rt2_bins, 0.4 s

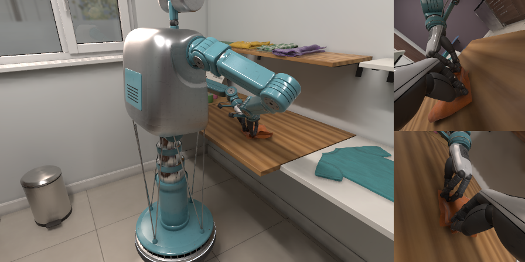R 345 -227 813, 14 4 -99, 86 49 14, 0, tips 15 39 124, 22 50 126, 4 47 125. L 375 -146 795, -2 -35 -94, 24 91 -35, 0, tips 11 -50 121, 20 -42 123, 5 -54 128. Base. Camera -500 -982 1328, 51 75 -41, 82 -57 -2

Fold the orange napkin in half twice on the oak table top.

0 128 130 131 128 128 128 255 128 128 128 128 128 128 128 128 128 128 128 128 128 128 128 255 128 128 128 128 128 128 128 128 128 128 128 128
